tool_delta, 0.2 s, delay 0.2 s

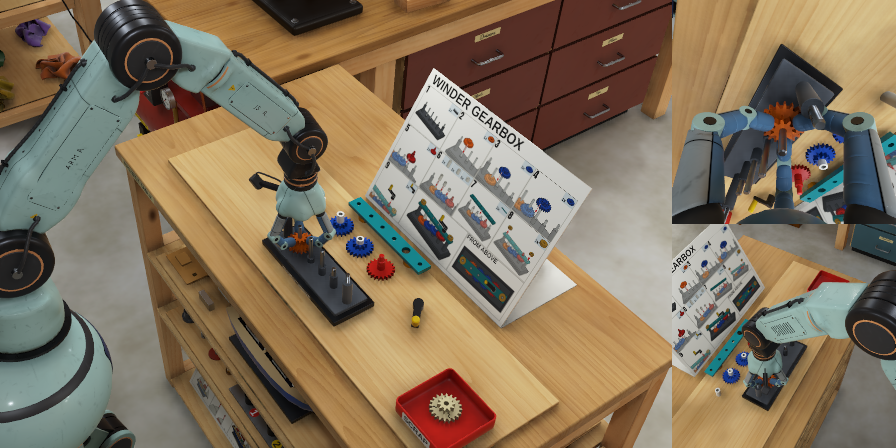R -45 1171 1174, -1 100 0, 81 1 59, 24, tips 0 -21 132, 17 10 132, -17 10 132. Base. Camera 1222, 1 69 72, 100 -2 0

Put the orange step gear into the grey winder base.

R500500510500500500485t500504498i496498498m505497497 B500500500
